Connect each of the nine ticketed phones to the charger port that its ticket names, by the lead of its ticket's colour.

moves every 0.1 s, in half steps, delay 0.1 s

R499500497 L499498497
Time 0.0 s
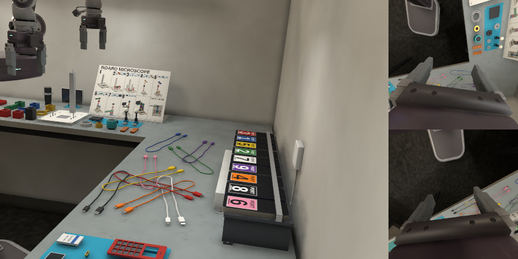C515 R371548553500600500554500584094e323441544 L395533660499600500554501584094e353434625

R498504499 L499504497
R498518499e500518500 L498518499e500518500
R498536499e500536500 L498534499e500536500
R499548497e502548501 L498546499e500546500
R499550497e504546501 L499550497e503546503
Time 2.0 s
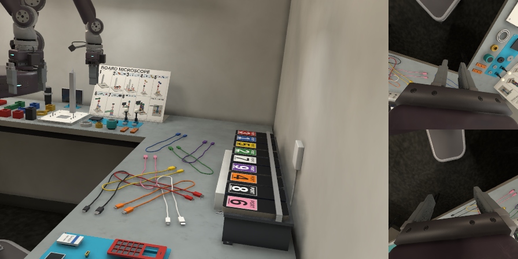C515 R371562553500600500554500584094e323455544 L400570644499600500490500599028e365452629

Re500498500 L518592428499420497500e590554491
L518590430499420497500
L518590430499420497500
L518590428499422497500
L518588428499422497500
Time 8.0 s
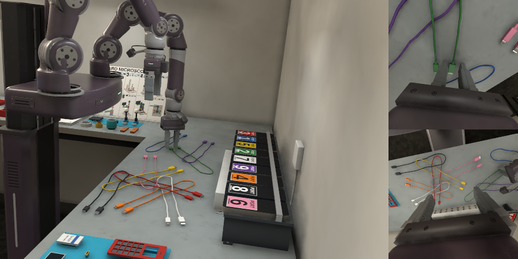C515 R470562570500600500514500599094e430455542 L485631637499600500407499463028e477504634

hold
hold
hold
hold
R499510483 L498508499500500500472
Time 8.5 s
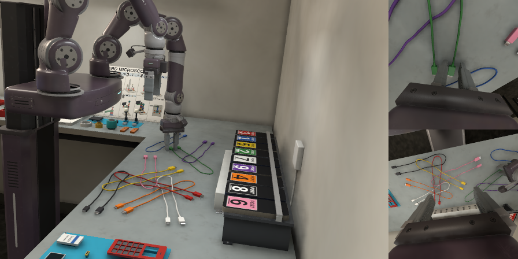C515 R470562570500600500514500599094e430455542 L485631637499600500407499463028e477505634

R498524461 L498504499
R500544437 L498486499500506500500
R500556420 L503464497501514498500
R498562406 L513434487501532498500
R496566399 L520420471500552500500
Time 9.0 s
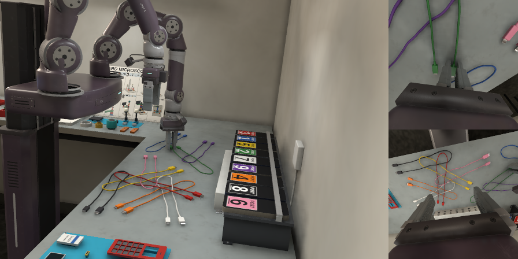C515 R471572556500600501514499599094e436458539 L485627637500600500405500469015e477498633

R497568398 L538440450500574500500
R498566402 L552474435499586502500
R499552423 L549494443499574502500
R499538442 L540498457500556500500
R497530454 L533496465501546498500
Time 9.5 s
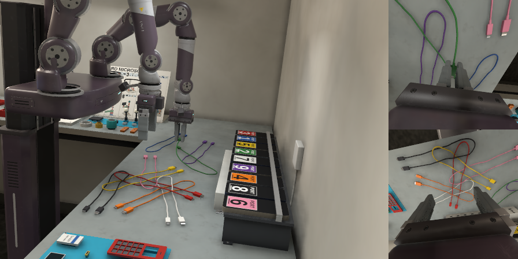C515 R471588534500600501514499599094e449465530 L496617625499600500405499530015e488491623

R495528458 L529496465500544500500
R497532453 L536496455500554500500
R500538443 L552498440502574501500
R500538443 L563498428501590498500
R500528456 L564498425501594498500
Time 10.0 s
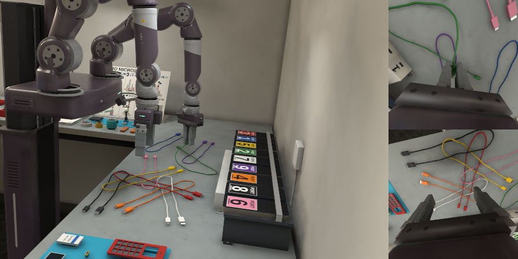C515 R471597521500600500514500599094e456473521 L507617613499600501434499575015e490493612

R498516476 L564498425498594499500
R497504490 L561500426498594499500
L551514437499580497500
L536538455499556497500
L520548473499530497500
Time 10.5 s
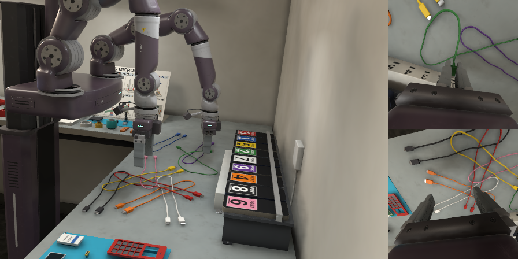C515 R471600516500600500514500599094e458474518 L523619595500600501506499600015e492501601

L510540482
L503524491
hold
hold
hold
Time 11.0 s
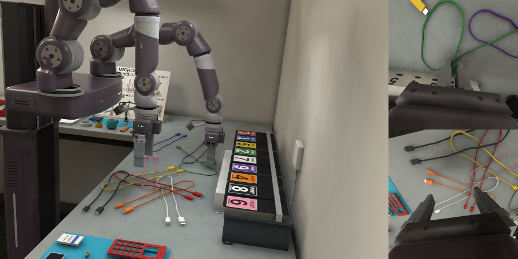C515 R471600516500600500514500599094e458474518 L525627592501600500515500599015e494507600

hold
hold
hold
hold
R497498501 L499498502
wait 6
L506498502
L513500505
L516500503
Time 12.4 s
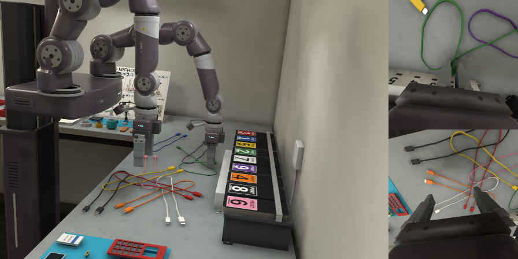C515 R471600516500600500514500599094e458474518 L526627592501600500514500599015e494508600

L513498500
L509498499501500498500
L507498498
L506498500
L506498500
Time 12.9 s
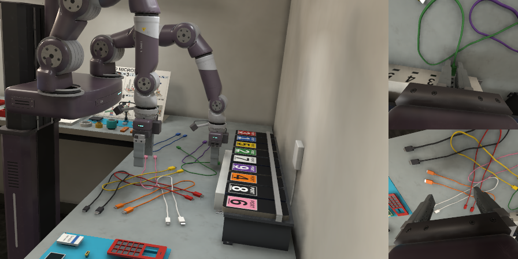C515 R471600516500600500514500599094e458474518 L529627592501600500514499599015e495509600

L509498499
L509498499
L513498498
L516498497
hold
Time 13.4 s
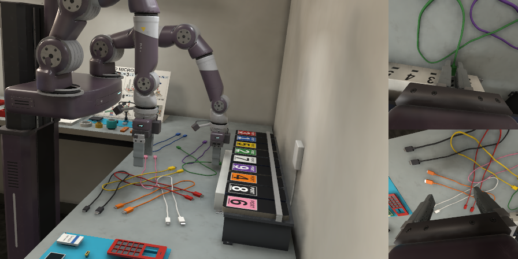C515 R471600516500600500514500599094e458474518 L531627592500600501514499599015e495510600

L513498498
hold
hold
L518498498
L525498496
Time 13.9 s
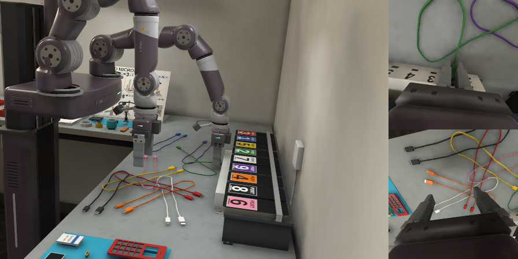C515 R471600516500600500514500599094e458474518 L531627592500600501514499599015e495511600

hold
hold
L510498497
L503498499
L498498499
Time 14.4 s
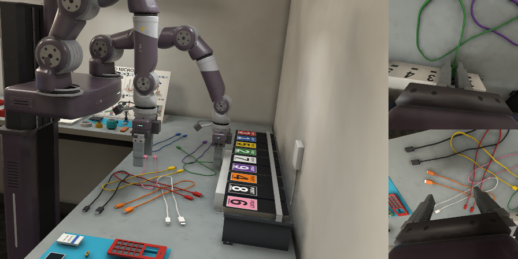C515 R471600516500600500514500599094e458474518 L532627592500600501514499599015e495511600

L494498500
hold
hold
hold
L494496500499500502510
hold
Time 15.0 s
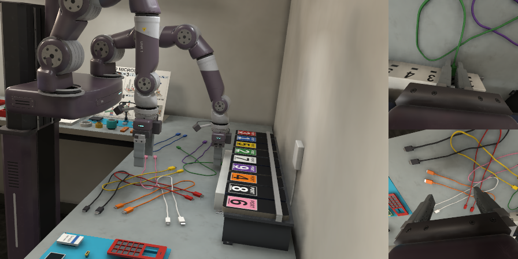C515 R471600516500600500514500599094e458474518 L532627592502600500514499599015e495510600

hold
hold
L495490502
L489470502
L476454521500494500500
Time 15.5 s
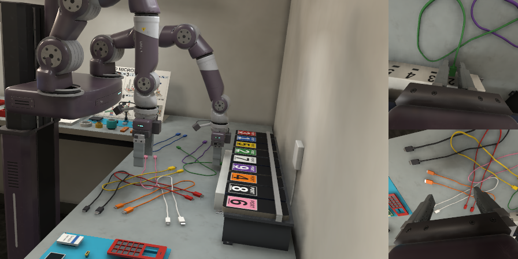C515 R471600516500600500514500599094e458474518 L531626592501600500514500599025e494507600

L463452553500484500500
L456464584499472502503
L457482606499464502500
L458496617499460502500
L457500619499458502500
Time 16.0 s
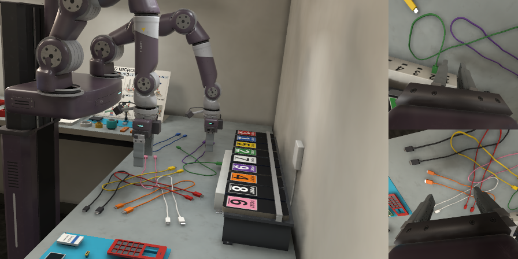C515 R471600516500600500514500599094e458474518 L521617610501600500493500600028e492496615

L457500619501458503500
L455500620502458501500
L455500618502458501500
L455500620500458500500
L457498620502458501500
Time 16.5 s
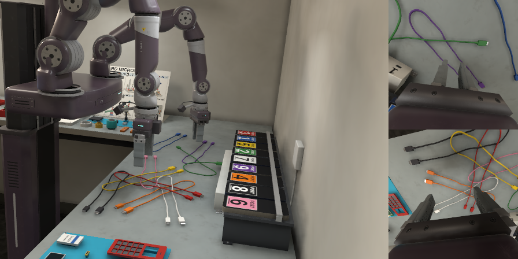C515 R471600516500600500514500599094e458474518 L510617640500600499457501590028e488494638

L457498620502458501500
L455498618502458501500
L455500618502458501500
L455500618502458501500
L457498619502458501500
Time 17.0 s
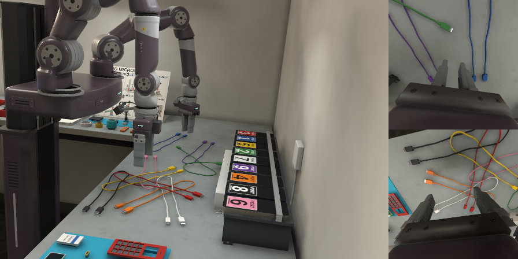C515 R471600516500600500514500599094e458474518 L499618670501600499428501569028e478494660

L458498610502462501500
L463498595502468501500
L472498575502474501500
L480498552502480501500
L487498532502488501500
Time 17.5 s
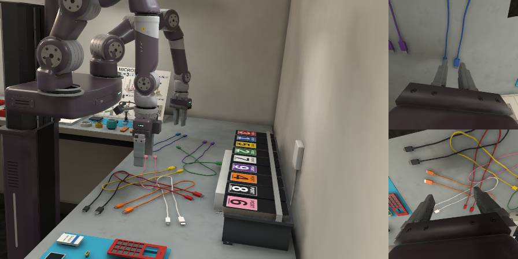C515 R471600517500600500514500599094e458474518 L491618693501600499412501547028e470497671

hold
hold
L499498497500500500500
hold
L498498499
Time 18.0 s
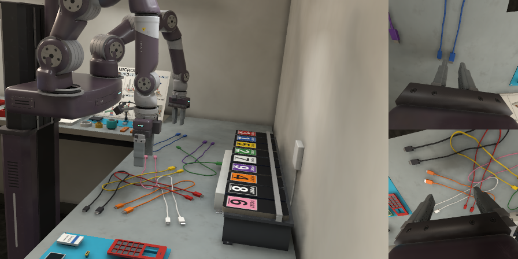C515 R471600516500600500514500599094e458474518 L489618697500600499409500542028e468498673

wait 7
L497498497
hold
hold
hold
L499518489500504500500
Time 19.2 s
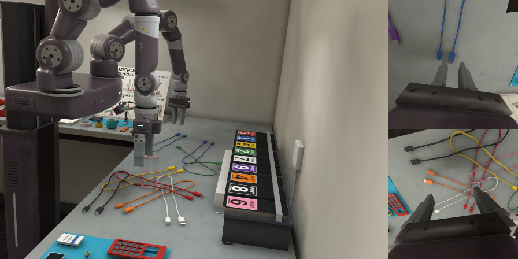C515 R471600516500600500514500599094e458474518 L489618696500600499409500542028e468498673

L498542482500506500500
L497558484
L497556490500502500500
L498542495
L499524497
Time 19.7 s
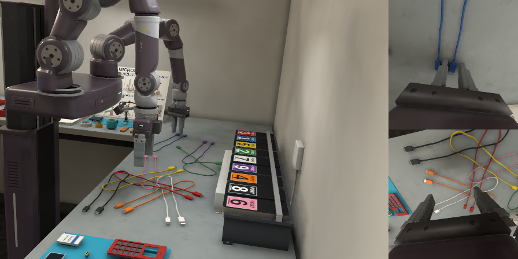C515 R471600517500600500514500599094e458474518 L489630694500600499411500545028e471508675

L498508499
hold
hold
hold
L498500499501500498472
hold
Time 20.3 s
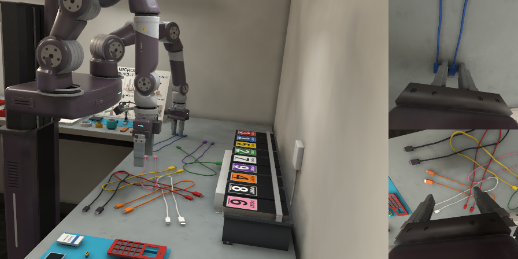C515 R471600516500600500514500599094e458474518 L489631694500600499411500545026e472509675

hold
hold
L499488497500504500500
L499468497500510500500
L504444489500520500500
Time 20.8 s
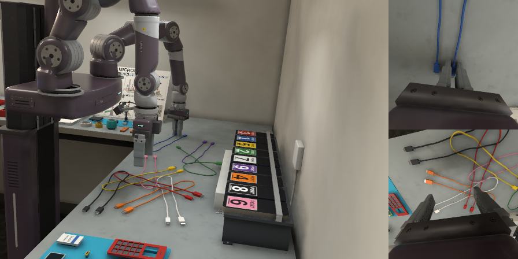C515 R471600517500600500514500599094e458474518 L489629694500600500412500548015e471507674

L511426468500530500500
L523434438500538500500
L535462409500540500500
L543488392499540502500
L547498387497540501500
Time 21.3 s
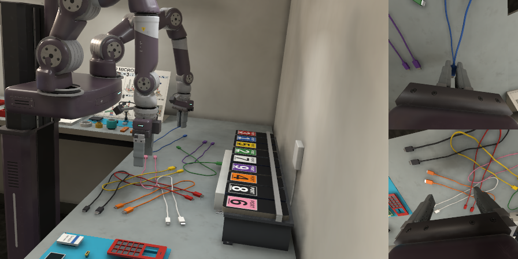C515 R471600516500600500514500599094e458474518 L497617677500600500431499573015e476495661

L548498385498540499500
L546498385498540499500
L544498384498540499500
L546498385498540499500
L545498386498540499500
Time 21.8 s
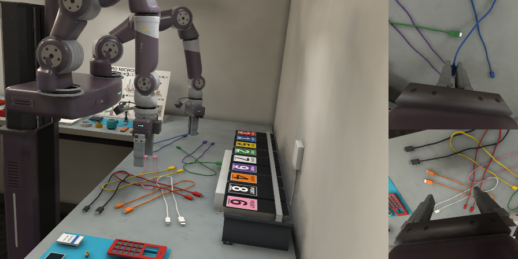C515 R471600516500600500514500599094e458474518 L509617648499600500461499592015e487494641

L546500385498540499500
L546500385499540497500
L546498385499540497500
L547498387498540499500
L545500386498540499500
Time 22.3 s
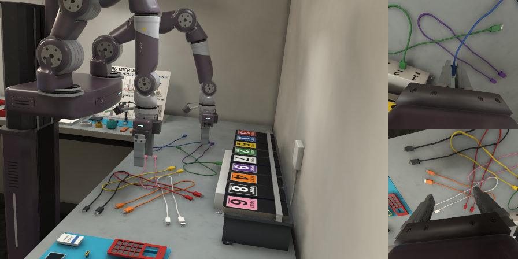C515 R471600516500600500514500599094e458474518 L522617620500600501496499600015e492497619

L539514404498534499500
L525538433499522497500
L516548459497512497500
L508540477
L504524489
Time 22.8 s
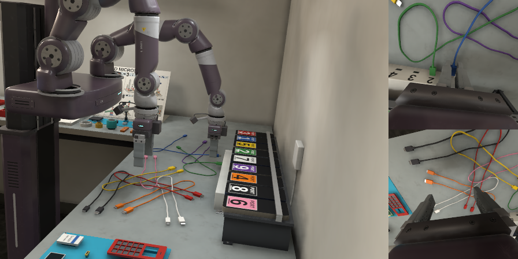C515 R471600516500600500514500599094e458474518 L529625604501600499514500599015e495507609

hold
hold
L498498499
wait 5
L499498502
hold
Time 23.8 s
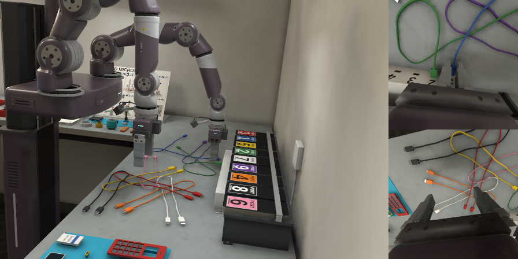C515 R471600516500600500514500599094e458474518 L529627603501600499514501599015e495508608

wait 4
L497498501
hold
hold
hold
L503500499
L505500498
L507498498
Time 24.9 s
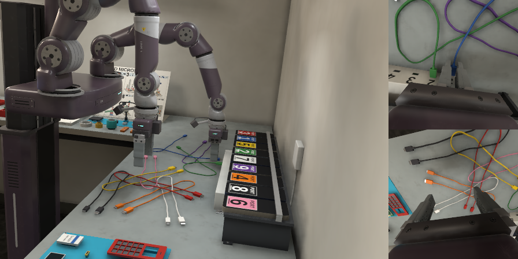C515 R471600516500600500514500599094e458474518 L530627603501600499514501599015e495509608

L507496498
L506498500
L506498500
L509498499
L511498498
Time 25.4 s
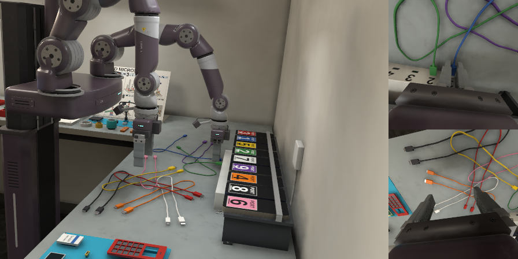C515 R471600516500600500514500599094e458474518 L532627603500600499514501599015e496510608

L513498498
L515498499
L515498499
hold
L513498498
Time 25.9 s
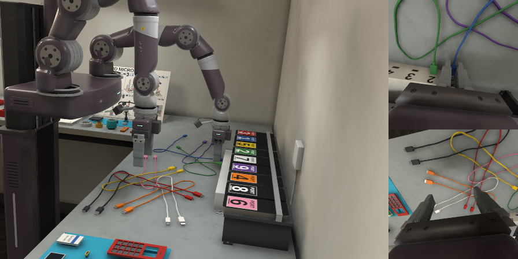C515 R471600516500600500514500599094e458474518 L532627603499600499514501599015e496511608

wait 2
L520498498
L525498496
L527498496
hold
L511498499
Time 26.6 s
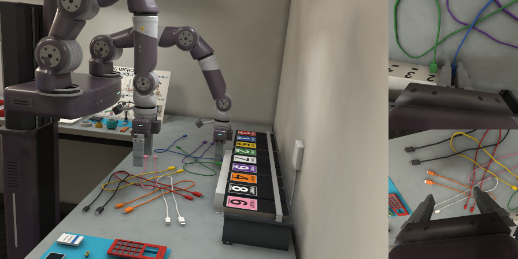C515 R470600516501600500514500599094e458474518 L534627603498600500514501599015e496512608

L500498500
L496498501
L494498500
hold
L494498500
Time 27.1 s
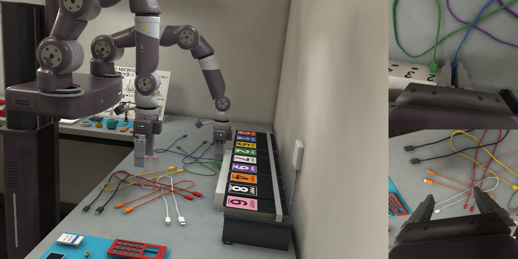C515 R471600516500600500514500599094e458474518 L534627603501600499514501599015e496510608

hold
hold
L494498500500500500510
hold
hold
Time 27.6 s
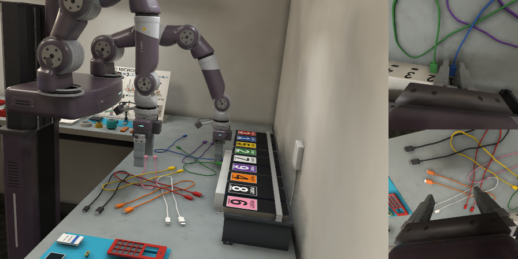C515 R471600516500600500514500599094e458474518 L533627603501600499514500599025e496510608

L497498501
L497496501
L493482502
L483464501502498501500
L464452488501484503500
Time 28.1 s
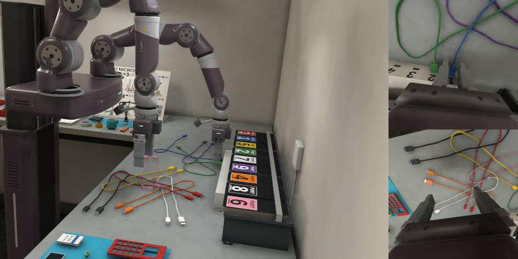C515 R471600516500600500514500599094e458474518 L532624603501600500514500599025e495507608

L442450472499466502500
L426464451499446502500
L418482438499432502500
L416494431499426502500
L418496432499426504500
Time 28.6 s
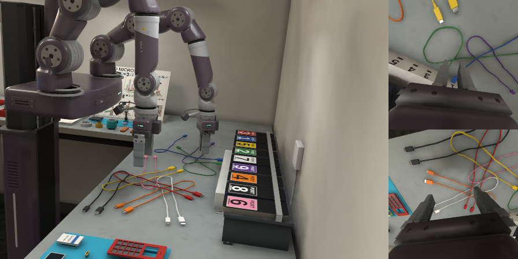C515 R471600516500600500514500599094e458474518 L514616590501600500467500594025e487495598

L427496441499436504500
L440496452499448502500
L457496466498462499500
L470498477497474501500
L485498489
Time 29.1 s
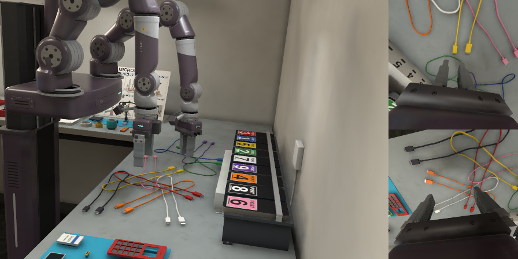C515 R471600516500600500514500599094e458474518 L501616579500600500431500572025e481492589

L494500498500496500500
hold
L497498501500500500500
hold
hold
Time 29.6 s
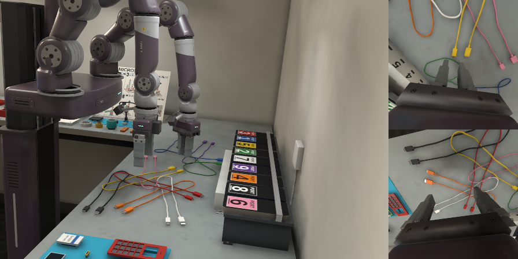C515 R471600516500600500514500599094e458474518 L500616579500600500429500571025e481492588

hold
L492512493
L484526486
L479542482
L480552485
L486552491
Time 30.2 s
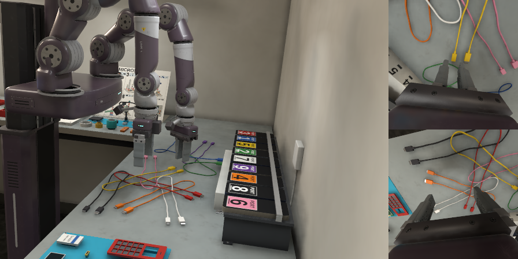C515 R471600516500600500514500599094e458474518 L497622576500600500429499571025e482499584

L495544496
L498532499
L499520502
hold
hold
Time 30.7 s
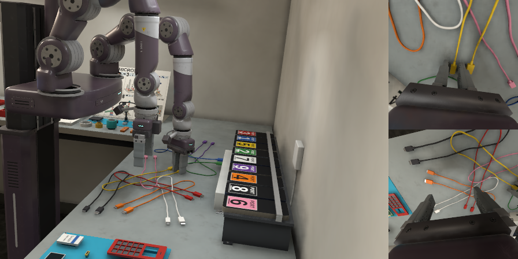C515 R471600516500600500514500599094e458474518 L496631575500600500429500571025e483506582

L497500501500498500500
hold
L497500501500500500475
hold
hold
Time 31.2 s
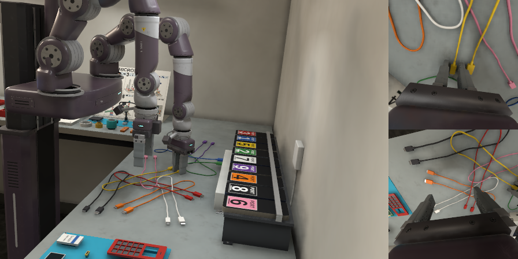C515 R471600516500600500514500599094e458474518 L496631575500600500429500571012e483506582

hold
L500490500500502500500
L500470500500508500500
L505444504500518500500
L514422513500530500500
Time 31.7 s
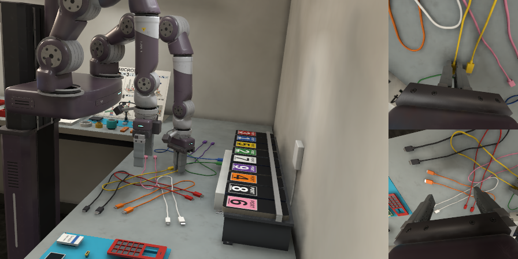C515 R471600516500600500514500599094e458474518 L496628575500600500432500573012e482500583

L538424530500542500500
L568446549500552500500
L591468563500556500500
L596476567503556499500
L596476567503556499500
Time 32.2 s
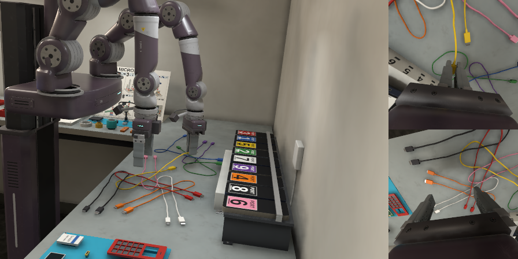C515 R471600516500600500514500599094e458474518 L511614585499600499467501595012e485493597

L594474566501556496500
L587478561501550496500
L578484550501542496500
L560492533501528498500
L544500515501514498500
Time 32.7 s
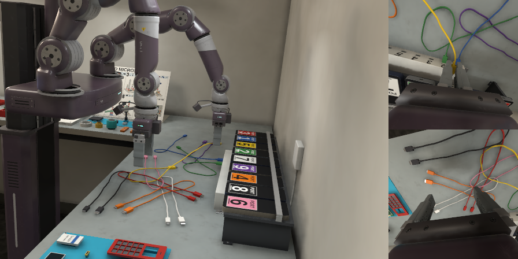C515 R471600516500600500514500599094e458474518 L534609600500600499510501599012e491497608

L525504502501506498500
L509502499
L500498500501500498500
hold
hold
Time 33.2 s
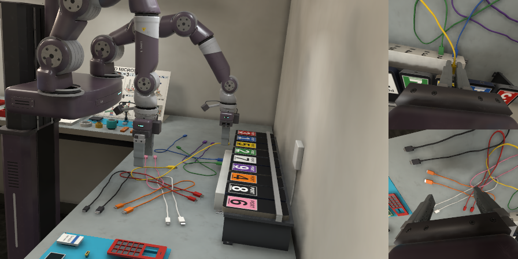C515 R471600516500600500514500599094e458474518 L538609601501600500515500599012e492499608

hold
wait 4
L503500499
L508502496
L510502497
L507500498
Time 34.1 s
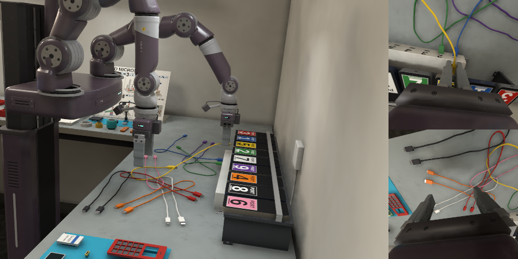C515 R471600516500600500514500599094e458474518 L540610601501600500514500599012e493501608

L507498498
L507498498
L509500499
L513500498
L516500497
